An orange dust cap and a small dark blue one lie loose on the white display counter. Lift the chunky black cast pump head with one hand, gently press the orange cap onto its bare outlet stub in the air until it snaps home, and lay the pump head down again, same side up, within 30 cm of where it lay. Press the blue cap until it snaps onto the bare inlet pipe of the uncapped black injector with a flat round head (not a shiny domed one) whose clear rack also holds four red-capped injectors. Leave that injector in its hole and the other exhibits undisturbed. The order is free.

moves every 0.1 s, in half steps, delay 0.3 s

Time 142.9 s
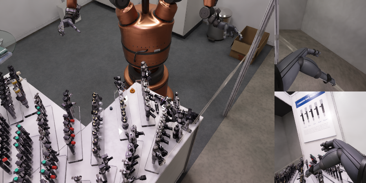C548 R406676517555522419430459441078t513490603i516589604m503571603r489575603e419610586 L627693513506530405402484489081t513511603i520411604m505411605r491466556e600610586

Rm500499495r500499494
Rt500501500i500499500m500500496r500500496 Lt500499500i500502501m500501500
R504506500502496504500t500512501i500489501 L496506496502502498500t500496501i500504501m500502500r500500499
R512514497505490508500t500515501i500485501 L491510491504504496500t500485503i500508502m500509500r500500498
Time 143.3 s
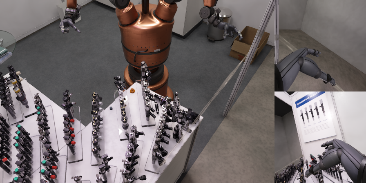C548 R406676517555522419430459441061t513489603i513589604m505537567r491534560e419610586 L627693513506530405402484489081t513511603i520411604m505411605r491466556e600610586

R517522493507484513500t500514501i500485501r500500499 L484516481508508493500t500499500i501500500m500501500r501500500
R525528490510478519500t500512500i500487500 L478522474511512491500i500497499m500499500
R529532488510474523500t500513500i500488500 L472526470513514487500r500500501
R531534488512474523500t500512500i500490500 L469530468513516487500
